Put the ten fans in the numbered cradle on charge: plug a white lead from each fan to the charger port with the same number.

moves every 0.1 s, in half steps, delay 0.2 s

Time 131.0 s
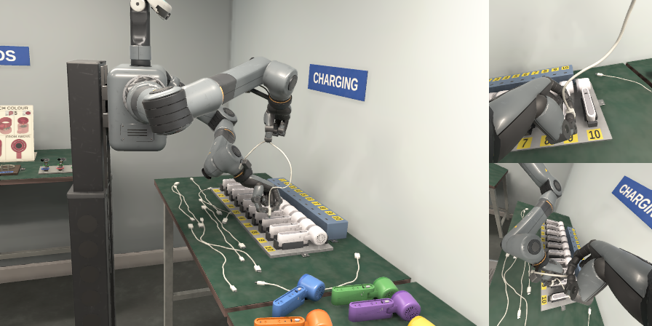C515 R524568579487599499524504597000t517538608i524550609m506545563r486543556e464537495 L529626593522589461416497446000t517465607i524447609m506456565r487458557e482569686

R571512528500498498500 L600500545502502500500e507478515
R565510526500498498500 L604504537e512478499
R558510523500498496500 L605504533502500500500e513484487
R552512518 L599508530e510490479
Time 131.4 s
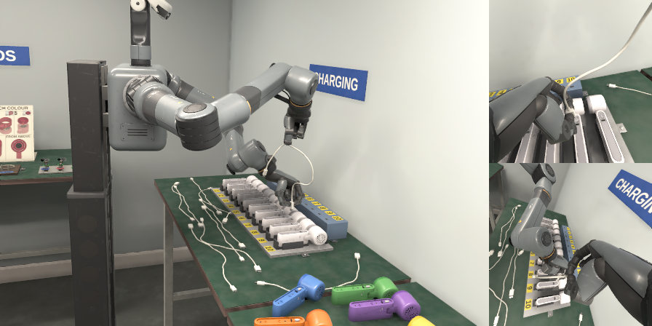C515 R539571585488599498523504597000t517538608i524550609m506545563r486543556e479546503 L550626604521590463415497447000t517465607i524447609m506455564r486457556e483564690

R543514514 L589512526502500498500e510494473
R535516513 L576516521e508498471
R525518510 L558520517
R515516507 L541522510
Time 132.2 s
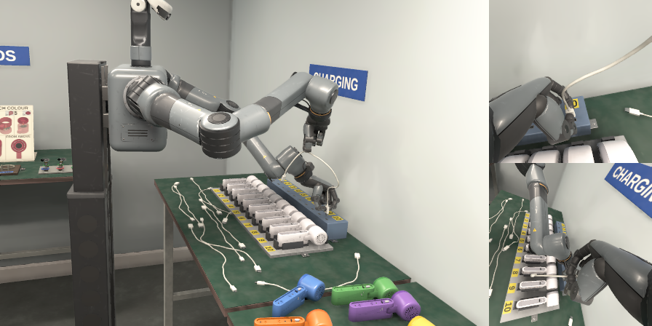C515 R551577589490600498522504597000t517538608i524550609m506545563r486543556e487550511 L576633611521591464415498447000t516465607i524447609m506455564r486457556e486564681

L500500500
hold
hold
hold
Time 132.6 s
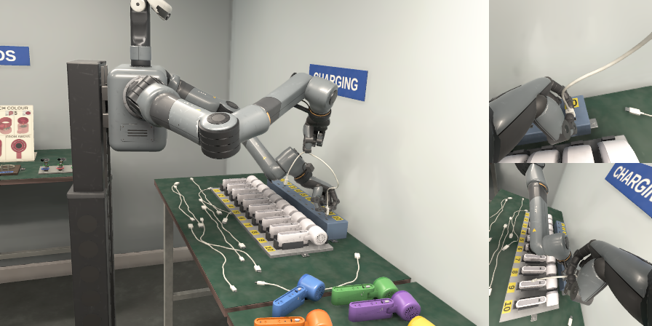C515 R551577589491600498522504597000t517538608i524550609m506545563r486543556e487550511 L576633611521591464415498447000t516465607i524447609m506455564r486457556e486564681

hold
hold
hold
hold
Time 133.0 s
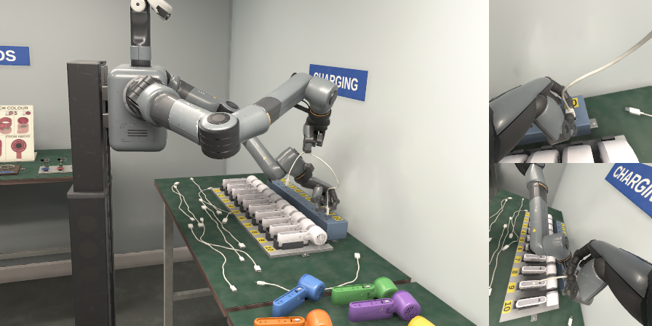C515 R551577589491600498522504597000t517538608i524550609m506545563r486543556e487550511 L576633611521591464415498447000t516465607i524447609m506455564r486457556e486565681

hold
hold
hold
hold
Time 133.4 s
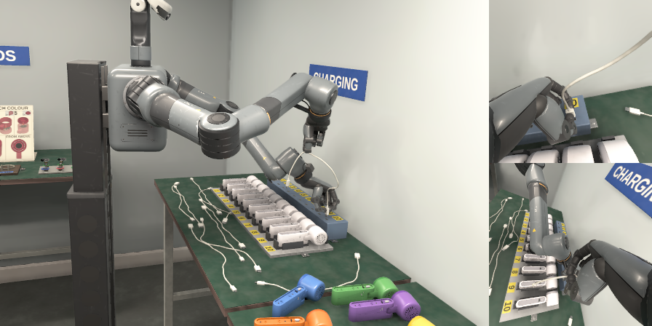C515 R551577589491600498522504597000t517538608i524550609m506545563r486543556e487550511 L576633611521591464415498447000t516465607i524447609m506455564r486457556e486564681

L500502500
L498504500502500500500
L498506500
L500504500
L502506500
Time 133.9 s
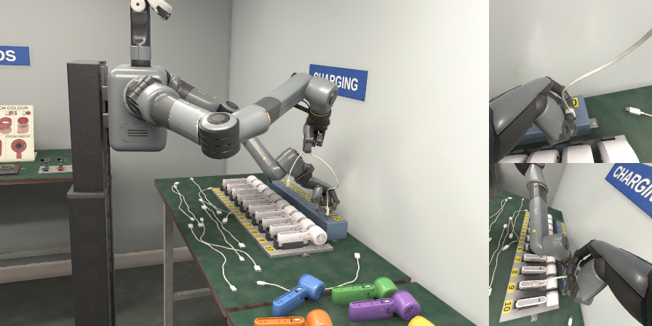C515 R551577589491600498522504597000t517538608i524550609m506545563r486543556e487550511 L575634611521591465415499447000t516465607i524447609m506455564r486457556e485565680

L502508502t505485493i499515489
L500512502
L498512500
L498508500
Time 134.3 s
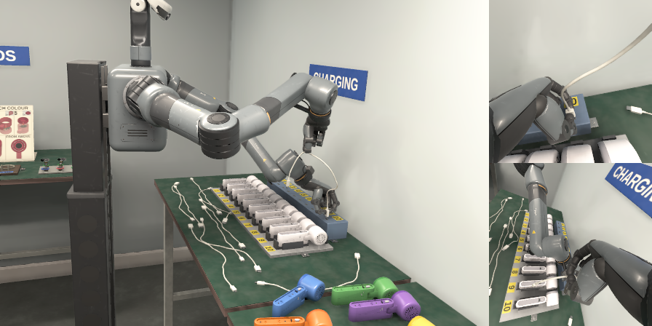C515 R551577589491600498522504597000t517538608i524550609m506545563r486543556e487550511 L576635612521591465415499447000t517465607i524447609m506455564r486457556e485565680

hold
hold
L498510500500502502500
L500516500
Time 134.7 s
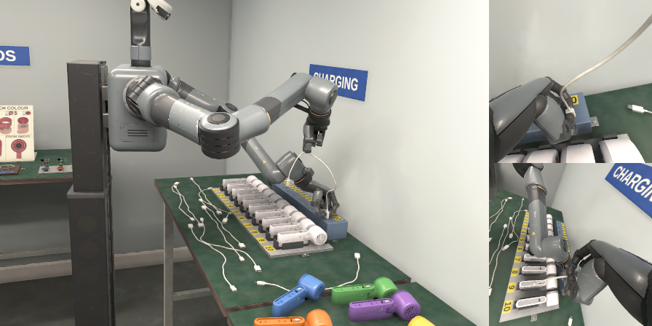C515 R551577589491600498522504597000t517538608i524550609m506545563r486543556e487550511 L576636612521591465415499447000t517465607i524447609m506455564r486457556e485566679

L498518500502502500500
L498516502
L498518502
L498520502
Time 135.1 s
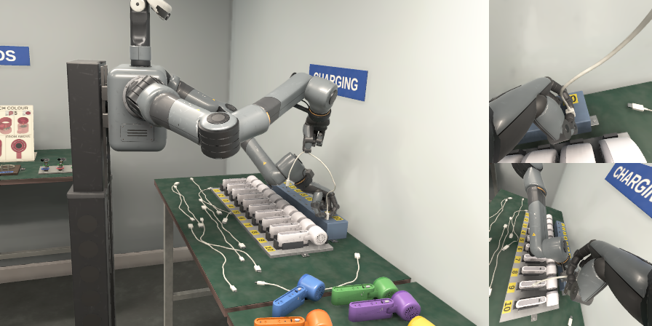C515 R551577589491600498522504597000t517538608i524550609m506545563r486543556e487550511 L576638612521591465415499448000t518465607i524447609m506455564r486457556e485567679

hold
hold
L498516500
L500512500
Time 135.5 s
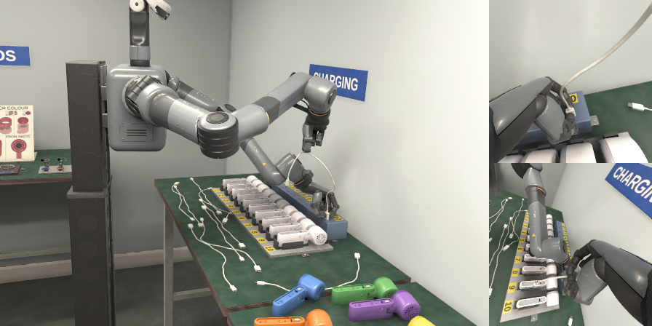C515 R551577589491600498522504597000t517538608i524550609m506545563r486543556e487550511 L576638612521591465414500448000t518465607i525447609m506455564r486457556e485567679

hold
hold
L500514500500506502500
L498516502500508500500e501498506
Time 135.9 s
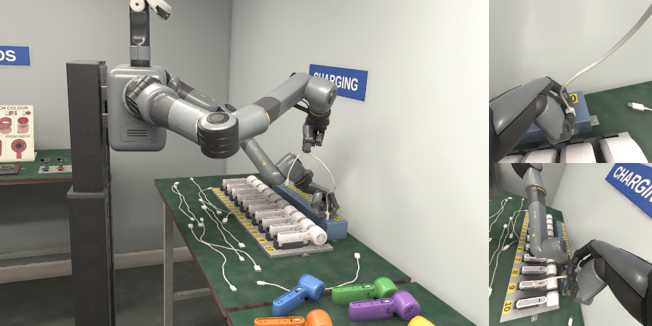C515 R551577589491600498522504597000t517538608i524550609m506545563r486543556e487550511 L576638612521591465414500448000t518465607i525447609m506455564r486457556e485567679

L496518502503502492500
L496518500505496488500
L498518500500496500500
L500518502497498512500
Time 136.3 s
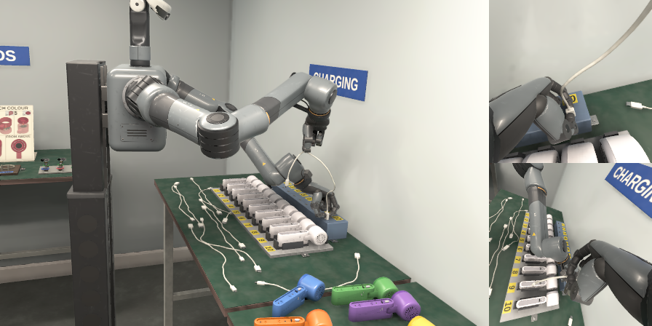C515 R551577589491600498522504597000t517538608i524550609m506545563r486543556e487550511 L576638612524591465413504450000t518465607i525446609m506455564r486457556e484567680

L502520504496500518500
L502520504495500516500
L500518502498500504500
L496518502503500492500
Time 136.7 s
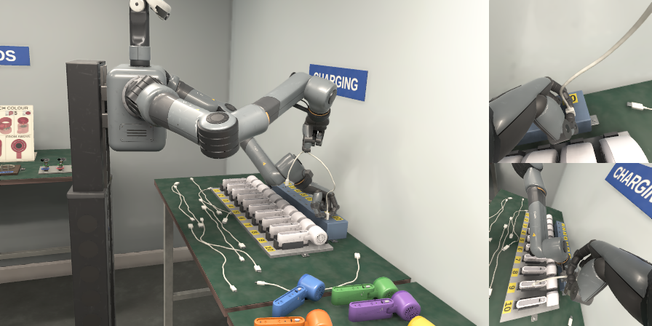C515 R551577589491600498522504597000t517538608i524550609m506545563r486543556e487550511 L576638612518591463414496449000t518466607i525447608m506455564r486457556e485566678

Lt502485494
L498518502
L500514500
L500510500
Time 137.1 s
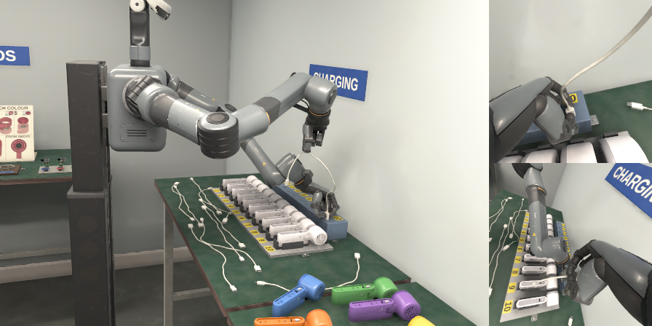C515 R551577589491600498522504597000t517538608i524550609m506545563r486543556e487550511 L576638612521591464414499449000t518466607i525447608m506455564r486457556e485567679

L500508500
hold
hold
hold
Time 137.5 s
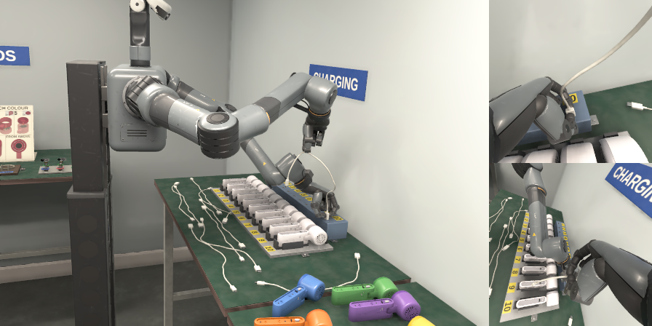C515 R551577589491600498522504597000t517538608i524550609m506545563r486543556e487550511 L576638612520591464414499449000t518466607i525447608m506455564r486457556e485567679

L500504500t501492497i499508495
L500500500t500501500i500501500
Li500499500
L500498502t500502500i500498500
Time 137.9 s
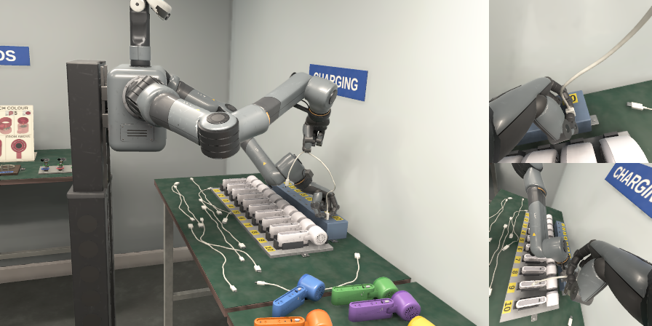C515 R551577589491600498522504597000t517538608i524550609m506545563r486543556e487550511 L576638612520591464414499449000t518465607i525447609m506455564r486457556e485567679

L494484519t500502500i500497500e502484526
L485470533t500503500i500497500
R500506502500498500500 L462456525500504500500t500508501i501489500m500501504r500501504
R502516502500494500500 L436450508500510500500t500508500i501488500m500500506r500501505
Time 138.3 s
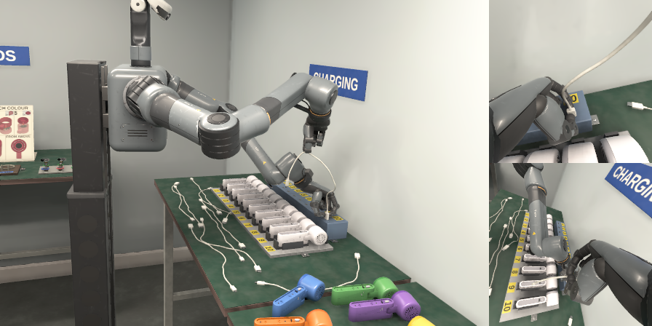C515 R551577589491600498522504597000t517538608i524550609m506545563r486543556e487550511 L575637613520591464414499449001t518468607i525444609m506455564r486457556e485566682

R504528502500490500500 L422450479500514500500m500500506r500501505e493476553
R508538501500488500500 L416458457498516500500t499502500m500500506r500501506e497480532
R510542499500486500500 L419462441500518502500m500501505r500501505e501482514
R510542499500486500500 L422464435502520504500m500501504r500501504
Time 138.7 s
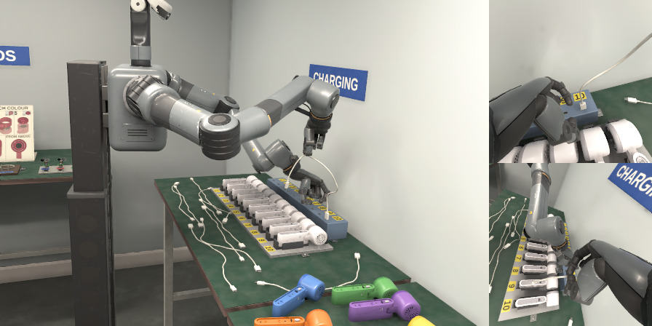C515 R552581590490600498517504598000t517538608i524550609m506545563r486543556e488553513 L561626613518591462410499456015t518476607i526432609m506455570r487459561e483560696

R508536501500488500500 L434470430506524505500
R506528501500490500500 L448476428509526507500r500500501
R502518502 L467484443509522507500
R502512500500496500500 L483492463508514505500e514482473
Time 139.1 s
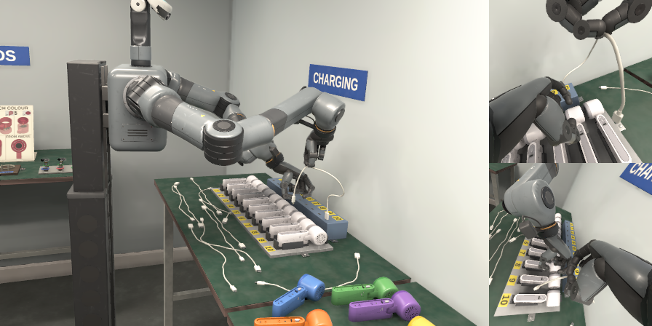C515 R554589589490599497509504600000t517538608i524550609m506545563r486543556e489555515 L547620601511592462405498468015t517476608i526432609m506457574r487460566e484558695

L494498482e509484485
Le503494494
hold
L500498502500502500500
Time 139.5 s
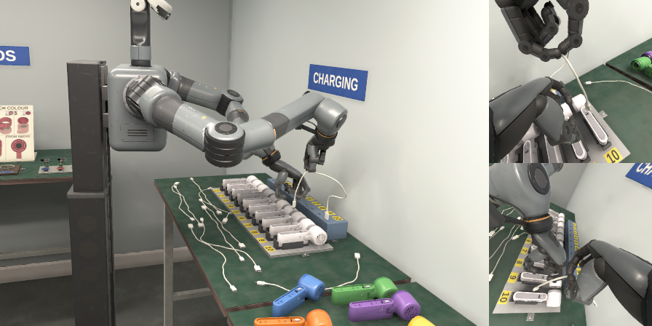C515 R554592589490599497505504600000t517538608i524550609m506545563r486543556e490557516 L542617593504594467402496479015t517476608i526432609m506457574r487459566e487555689

hold
hold
hold
L506502473494508499500t500495500i499505500
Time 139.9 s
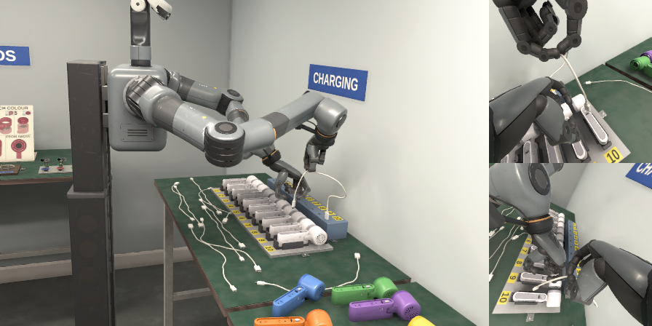C515 R554592589490599497505504600000t517538608i524550609m506545563r486543556e490557516 L542617593503594467402496480015t517476608i526432609m506457574r487459566e487554689

L510506451490518497500
L506506455488522497500
L502502474488522497500i499505500
L499500490492514499500t500499500i499505500
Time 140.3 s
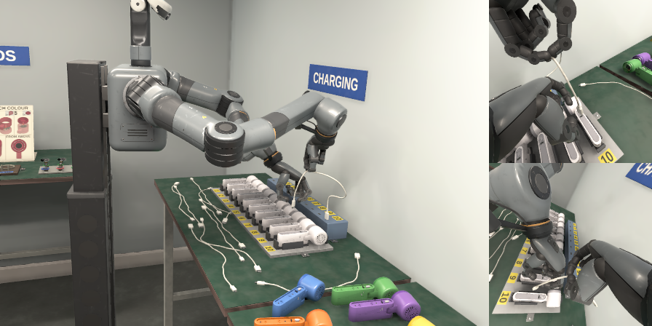C515 R554592590490599497505504600000t517538608i524550609m506545563r486543556e490557516 L543618586501593462401497488009t517472608i526436609m506457574r487459566e487556687

Lt500499500i499505500
Lt500498500i499505500
Lt500497500i500505500
Lt500496500i500505500
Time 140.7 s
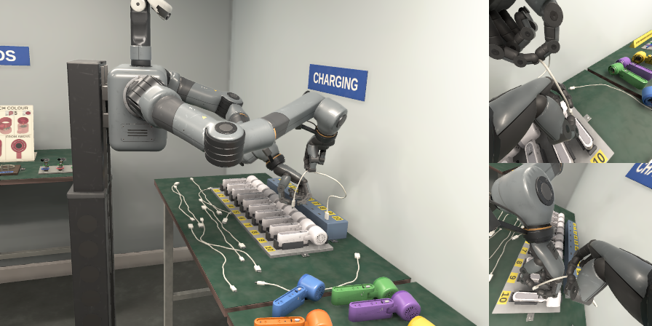C515 R554592590490599497505504600000t517538608i524550609m506545563r486543556e490557516 L543618584499591458400497496005t517470608i525441609m506457574r487459566e487557688

Lt500496500i500505500
Lt500496500i500505500
Lt501498498i500502498
Lt501493496i499506495m500500498r500500498
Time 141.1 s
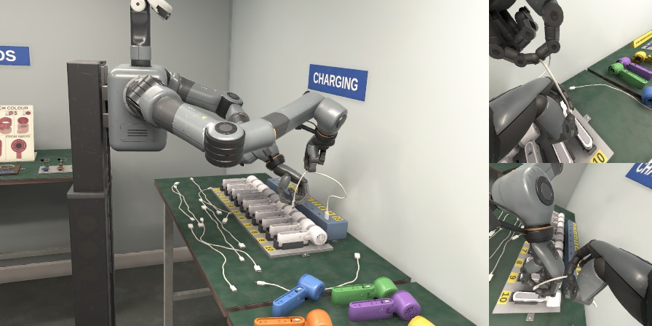C515 R554592589490599497505504600000t517538608i524550609m506545563r486543556e490557516 L543618584499591458400497496000t517467608i524447610m506457574r487459566e487557688

Lt502488493i499510492m500500497r500500497
L502500500t502488494i499511493
L504500502t502487494i499512493m500500497r500500497
Lt503487494m500500497r500500497
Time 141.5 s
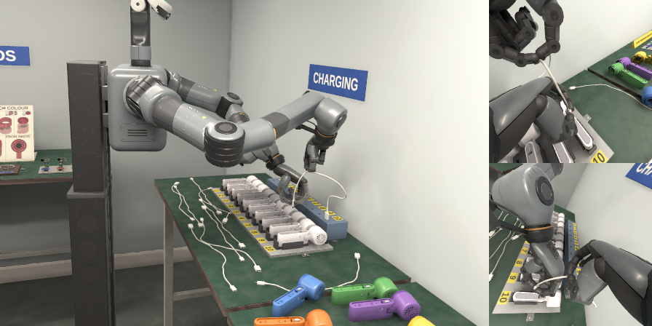C515 R554592589490599497505504600000t517538608i524550609m506545563r486543556e490557516 L543618584499591458400497496000t517465607i524448608m506457572r487459564e487557688

Lt503486494i499512492m500500497
Lt504487494i499512492m500500497r500500497
hold
Lm500500497r500499497
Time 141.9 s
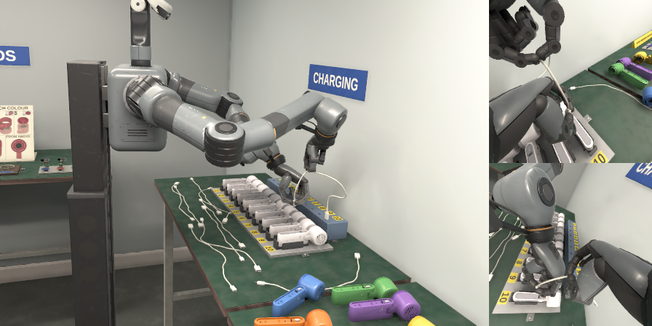C515 R554592589490599497505504600000t517538608i524550609m506545563r486543556e490557516 L543618584499591458400497496000t515464607i524448609m506456569r487459561e487557688

hold
Lt502494497i499506496m500500499r500500499
Lt501500500i500501500m500500502r500501501
Lt500501500i500499500m500500502r500501502
Lt500502500i500498500
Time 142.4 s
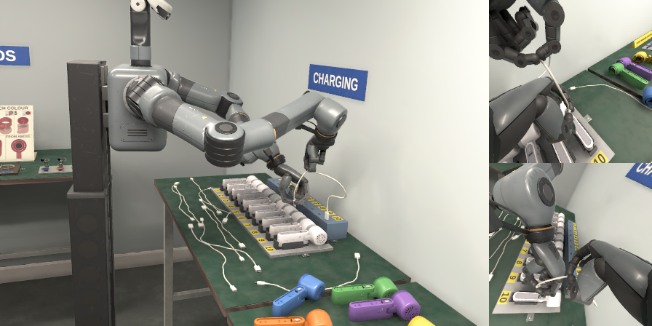C515 R554592589490599497505504600000t517538608i524550609m506545563r486543556e490557516 L543618584499591458400497496000t515464607i524449608m506456566r487459558e487557688

Li500498499
Lt500502500i500498500
Lt501509500i501488500m500500503r500500503
Lt502511501i501485500m500500505r500500505
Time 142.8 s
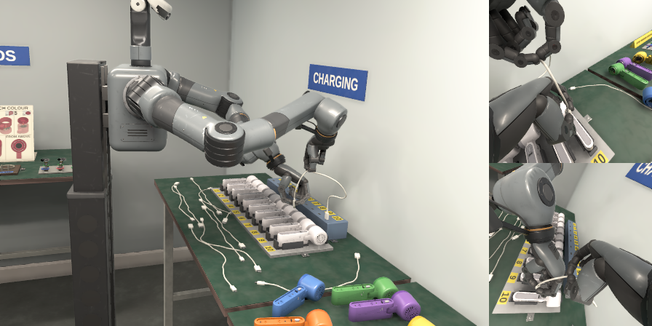C515 R554592589490599497505504600000t517538608i524550609m506545563r486543556e490557516 L543618584499591458400497496000t515466607i525446609m506456568r487460560e487557688

Li501488500m500500505r500500505
Lt501503500m500500504r500500504
Lt501500500
Lm500500502
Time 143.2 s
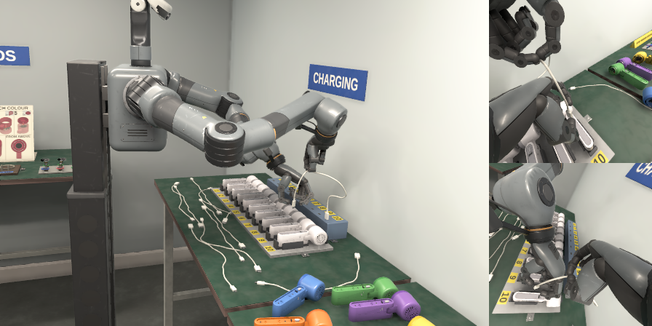C515 R554592589490599497505504600000t517538608i524550609m506545563r486543556e490557516 L543618584499591458400497496016t516477608i526432609m506457572r487460565e487557688

Lr500500501
hold
L503500512
L507500532
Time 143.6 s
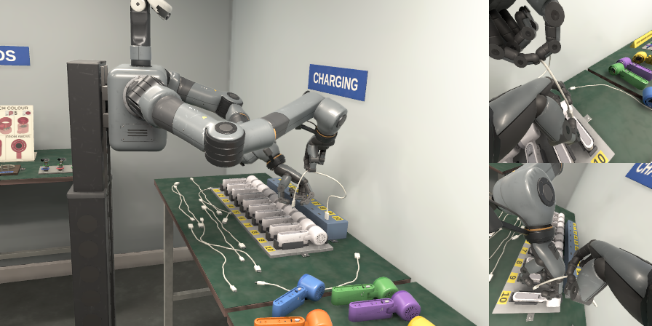C515 R554592589490599497505504600000t517538608i524550609m506545563r486543556e490557516 L543618584499591458400497496015t517476608i526432609m506457575r487460566e487557688

L508500541e493490535
L505500540e493488533
L504498528
hold
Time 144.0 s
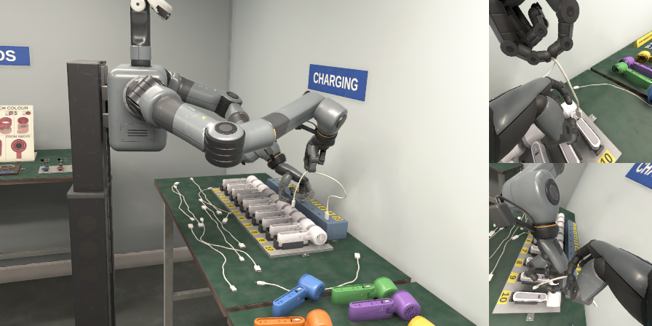C515 R554592589490599497505504600000t517538608i524550609m506545563r486543556e490557516 L545618590499591458400497496015t517476608i526432609m506457575r487460567e486556693

hold
hold
hold
L494500472502510500500t500497500i500503500
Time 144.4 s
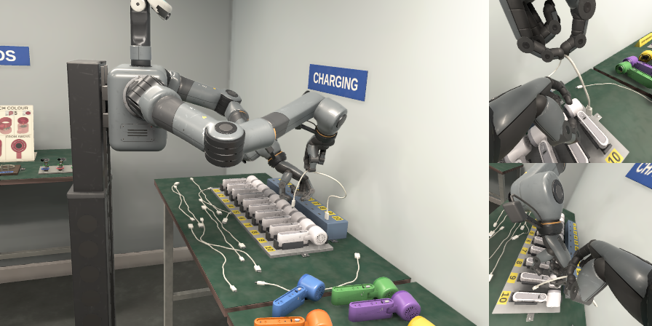C515 R554592589490599497505504600000t517538608i524550609m506545563r486543556e490557516 L545618593499591458400497496015t517476608i526432609m506457575r487460567e485555695

L486502449504520500500t500495500i499505500
L488502451504524500500
L496500472504522502500i500505500
L499498490504514502500i500505500
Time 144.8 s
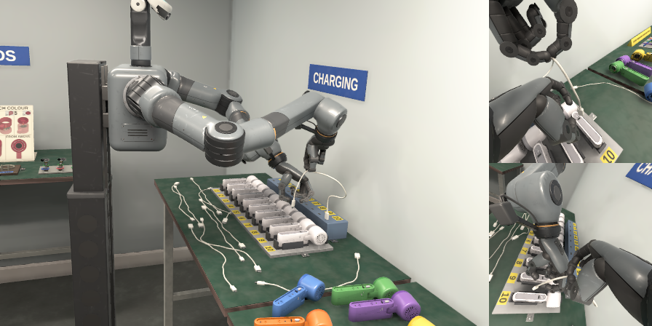C515 R554592590490599496505504600000t517538608i524550609m506545563r486543556e490557516 L543618588496591459400497504012t517474608i526434609m506457575r487460567e487555691

Lt500499500i500505500
Lt500498500i500505500
Lt500497500i500505500
Lt500497500i500505500
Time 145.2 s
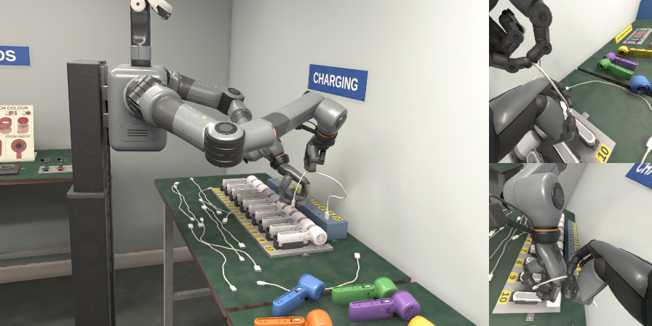C515 R554592590490599497505504600000t517538608i524550609m506545563r486543556e490557516 L543618584491592463401496514005t517470608i525441609m506457575r487460567e488553688

Lt500496500i500505500
Lt500496500i500505500
Lt500499500i500502500
Lt501496497i500504497m500500499r500500499
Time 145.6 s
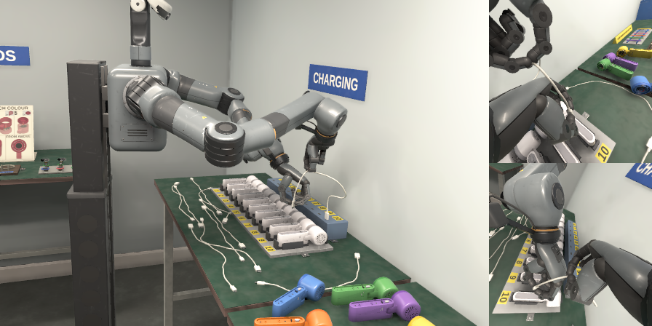C515 R554592589490599497505504600000t517538608i524550609m506545563r486543556e490557516 L543618584491592463401496514000t517468608i525446609m506457575r487460567e488553688

Lt501491495i499508494m500500497r500500497
Lt502486493i499511492
Lt502487494m500500497r500500497
Lt503486493i499512492m500500497r500500497
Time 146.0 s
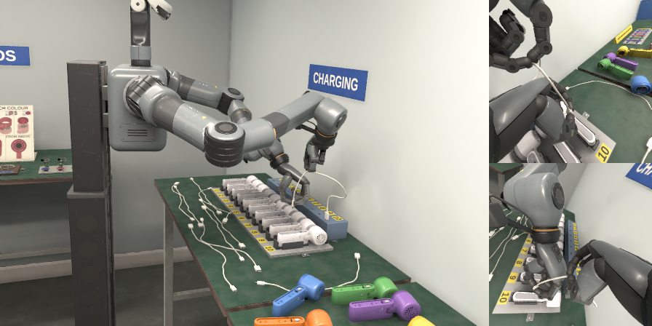C515 R554592589490599497505504600000t517538608i524550609m506545563r486543556e490557516 L543618584491592463401496514000t517466607i524448608m506457573r487460565e488553688

Lm500500497r500500497
Li499513492m500500497r500500497
L502500500m500500497r500500497e502494498
L508500499e503494494
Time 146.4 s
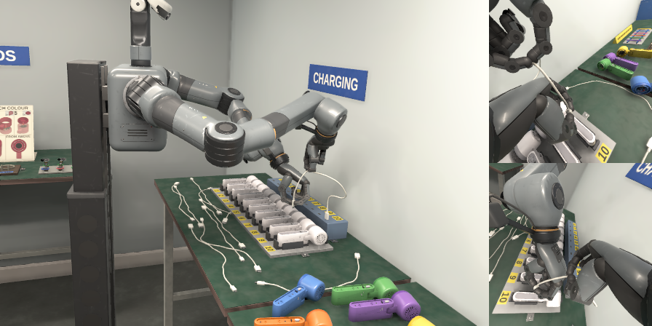C515 R554592589490599497505504600000t517538608i524550609m506545563r486543556e490557516 L543618584491592463401496514000t517465607i524448609m506457569r487460561e488553688

Lt503486493m500500497r500499497e502496496
hold
L500498500
Lm500499498r500499499
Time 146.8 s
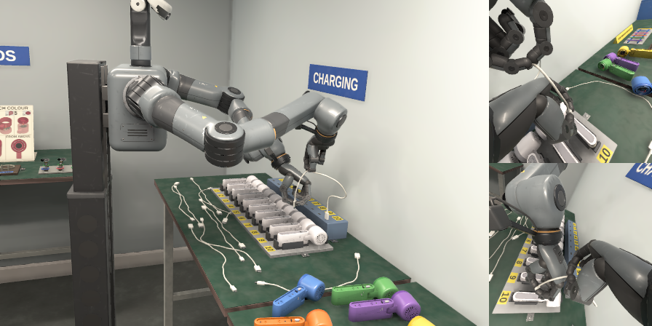C515 R554592589490599497505504600000t517538608i524550609m506545563r486543556e490557516 L544618584491592463401496514000t516466608i524448609m506456567r487459559e488552687

Lt503487494i499511492r500499499
L500500500t501494498i499505497m500500499
Lt500501500i500499500m500501501r500501501
Lr500501501
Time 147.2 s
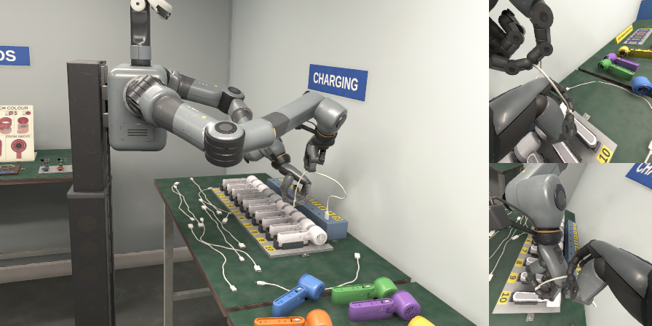C515 R554592589490599497505504600000t517538608i524550609m506545563r486543556e490556516 L544618584491592463401496514000t516466608i524448609m506456564r487458557e488552687

Lt500502500i500498500
Lt500503500i500498500
Li500498500
Li500498500m500500501
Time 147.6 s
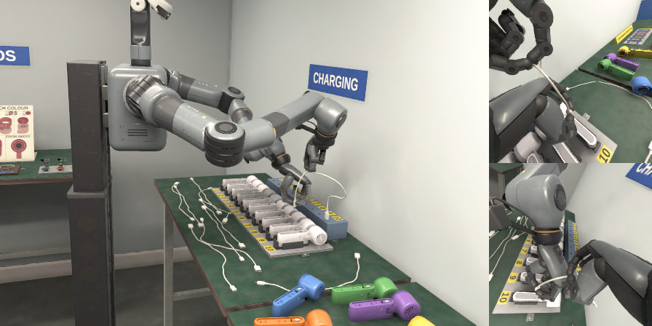C515 R554592589490599497505504600000t517538608i524550609m506545563r486543556e490556516 L544618584491592463401496514000t516468608i525446609m506457565r487459557e488552687

Lt501499500i501496500m500500505r500501504
L498500502t501497500m500500506r500501505
L495500506m500500506r500500507
Lm500499505r500500506
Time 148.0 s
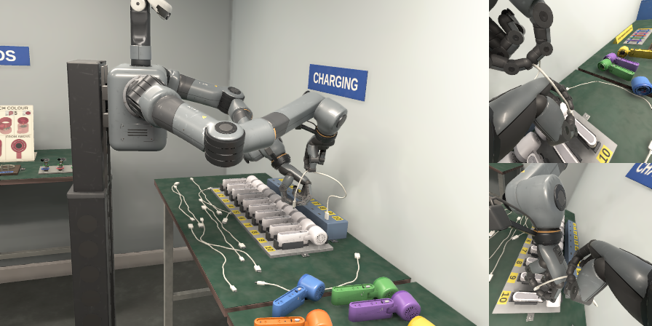C515 R554592589490599497505504600000t517538608i524550609m506545563r486543556e490556516 L544618584491592463401496514002t517468608i525442609m506457569r487460560e488552688

hold
Lm500500503
hold
Lm500500501
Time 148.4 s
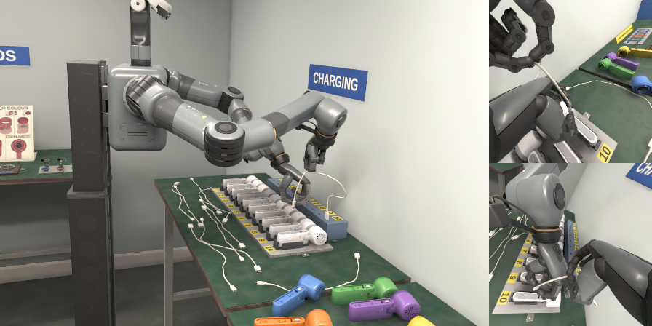C515 R554592590490599497505504600000t517538608i524550609m506545563r486543556e490556516 L543618585491592463401496514001t517466608i525442609m506456574r487460566e488552688

Lt500497500i499504500
L500500500500504500500t500495500i499505500
L500502498498506500500i499505500
Lt500500499i500501499
Lt501495497i499505496m500500498r500500499
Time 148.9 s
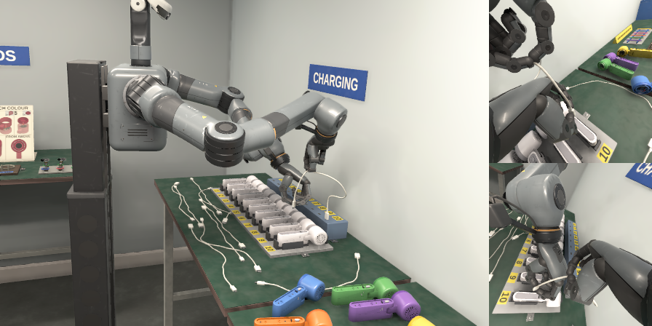C515 R554592589490599497505504600000t517538608i524550609m506545563r486543556e490556516 L543618584490592463401496516000t517464608i525445610m506456575r487460566e488552688

Lt502490494i499510493m500500497r500500497
Lt503487493i499512492
Lm500500497r500500497
Lt503487493m500500497r500500497
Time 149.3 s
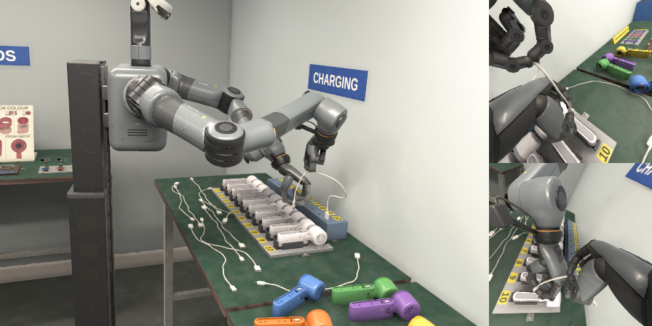C515 R554592589490599497505504600000t517538608i524550609m506545563r486543556e490556516 L543619584490592462401496517000t517463607i525446608m506456573r487460564e488552688

Li499512493m500500497
Lm500500497r500500497
Lm500500497r500500497
Rt502510494i500492493m500499503r500499503
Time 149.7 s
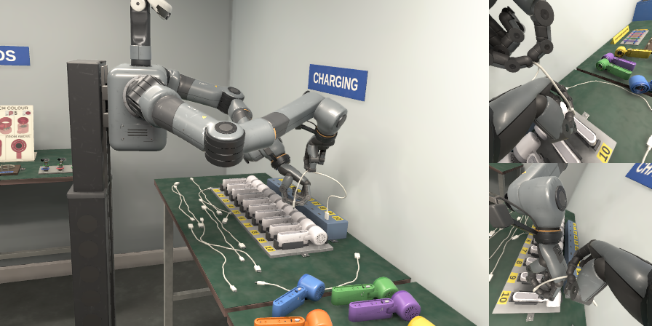C515 R554592589490599497505504600000t517538608i524550609m506545563r486543556e490556516 L543619584490592462401496517000t517463607i525446609m506456569r487460561e488552688

R500500498t500500498i500504498m500500506r500497506 Lm500500497r500499498
Rt500493500i501511500m500499510r500499506
Rt500492500i501512500m500501507r500499506
Rt500492501m500500505r500500505 Lm500499498r500499499
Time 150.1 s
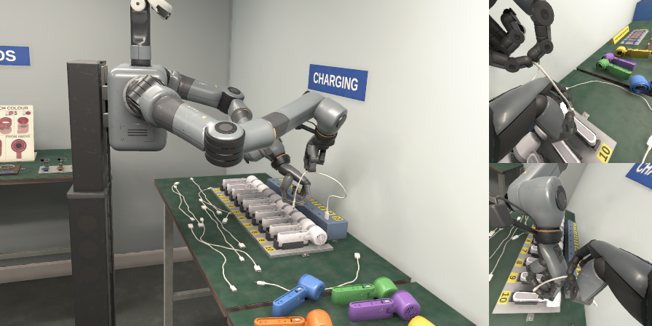C515 R554592589490599497505504600000t517539607i524552608m506545567r487541560e490556516 L543619584490592462401496517000t517463607i525446609m506456566r487459558e488552688

Rt500497500i500503500m500500503
Rm500499502r500500502
R500496498 L500500500
R501486490 L502504502502492500500
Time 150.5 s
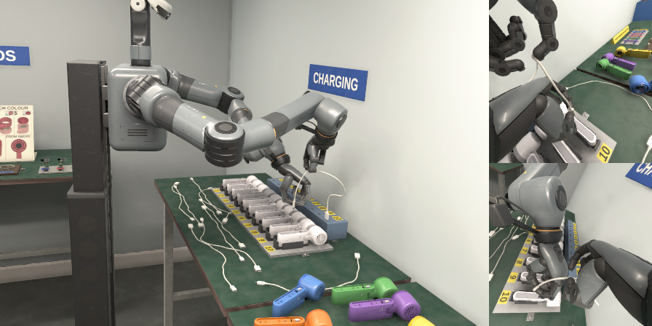C515 R554592589490599497505504600006t517531607i525562609m506544574r487540566e490556516 L543619584490592462401496517000t517463607i525446609m506455564r487458557e488552688

R502470476 L504508502502484498500
R498452456 L504514502502474498500
R495442442 L506518503502468498500
R491444441 L508520503502466498500e498524478
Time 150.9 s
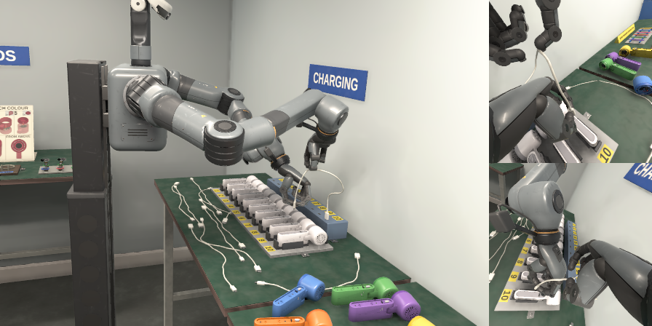C515 R555588586490599497505504600006t517531607i525562609m506544575r487540566e488554514 L544620585494592462400497509000t517463607i525446609m506455564r487458557e488555687

R491452447 L508520501502466498500e500520472
R493466462500500500500 L508522501502466498500
R496478478 L508524503502466498500
R497492490 L508524503502466500500
